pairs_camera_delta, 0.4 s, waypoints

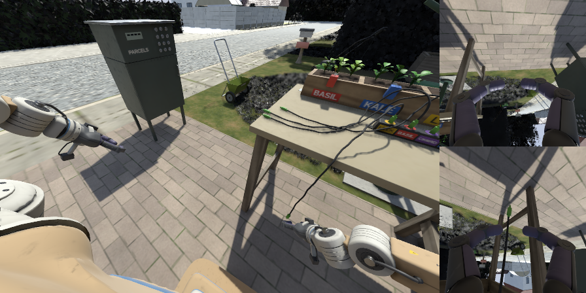R 307 311 596, 8 25 97, -100 -4 9, 31, tips 0 -24 130, 0 23 130. L -375 -2 549, 25 27 93, -84 -42 34, 25, tips 0 21 130, 0 -20 130. Base. Head 29 42. Camera 1149, 0 -74 -67

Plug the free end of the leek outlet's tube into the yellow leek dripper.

R: position x=+8 y=+32 z=+46 rotation rx=+1.1 ry=+3.3 rz=+9.5 grip=+2 thumb thumb_x=+0 thumb_y=+0 thumb_z=+0 index index_x=+0 index_y=+1 index_z=+0 | L: position x=+0 y=+0 z=+0 grip=-1 thumb thumb_x=+0 thumb_y=+0 thumb_z=+0 index index_x=+0 index_y=-1 index_z=+1
